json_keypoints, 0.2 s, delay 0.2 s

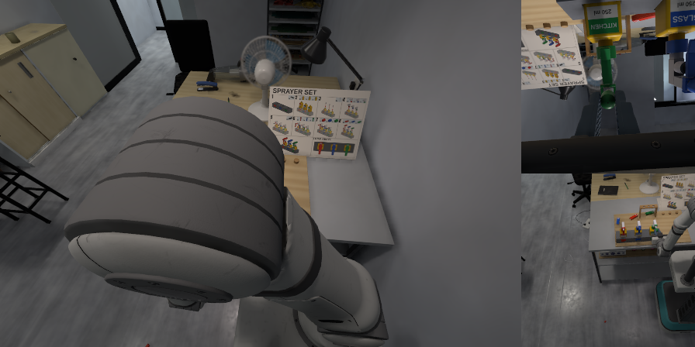R 276 313 978, 98 3 -21, -3 100 0, 16. Base. Camera -1 158 1489, 62 7 -78, 11 -99 0
{"arm": {"points": [158.3, 310.0, 1003.4, 276.1, 295.4, 978.3, 275.1, 331.4, 978.3]}, "base": [0.0, 0.0, 0.000]}

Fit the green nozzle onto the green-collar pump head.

{"arm": {"points": [166.8, 309.1, 1002.0, 284.7, 295.2, 977.4, 283.6, 330.8, 977.4]}}
